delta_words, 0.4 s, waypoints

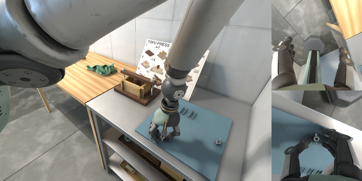R 113 455 351, -3 100 1, -97 -3 24, 28, tips 0 -24 145, 23 22 146, 0 22 146, -23 22 146. L -498 295 584, 0 100 0, 97 0 22, 126, tips 0 76 145, 23 -74 147, 0 -74 147, -23 -74 147. Base. Camera 483, 0 55 83, 100 0 0

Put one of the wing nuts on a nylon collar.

R down 1 tipaway 0 close 14t500507500i500492500m500493500r500492500 L right 0 tipaway 0 B500500500
